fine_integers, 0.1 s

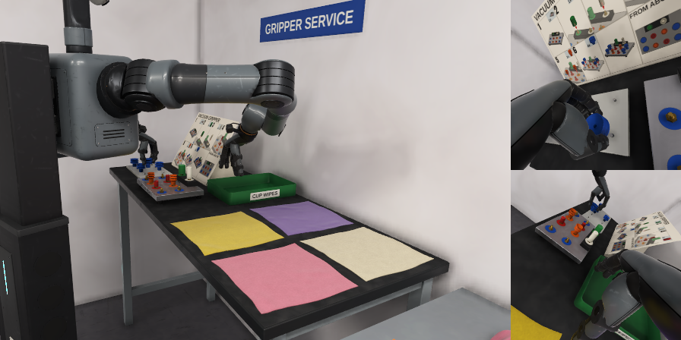R 489 -136 147, -1 1 -100, 34 94 1, 96, tips 17 -13 122, 29 106 123, 6 107 125, -18 107 121. L 516 362 89, 1 0 -100, -98 -21 -1, 29, tips 16 -23 123, 25 -69 125, 6 -69 125, -13 -42 56. Base. Camera -471 -973 452, 77 59 -24, 62 -79 4
48867,-13563,14712,-5450,-30849,-131,9600,1688,-1272,12193,2906,10597,12349,560,10702,12461,-1797,10683,12107,51632,36228,8877,-24362,19776,-91,2903,1633,-2335,12321,2549,-6865,12470,560,-6911,12471,-1350,-4216,5630,0,0,0

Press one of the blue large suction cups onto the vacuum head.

48817,-13568,14753,-5450,-30854,-136,9600,1682,-1266,12195,2905,10593,12350,560,10697,12462,-1797,10676,12109,49765,34027,10363,-24069,19889,-421,1433,2059,-5579,11161,2461,-5082,11944,560,-5239,11821,-1337,-4220,5621,1,2,0
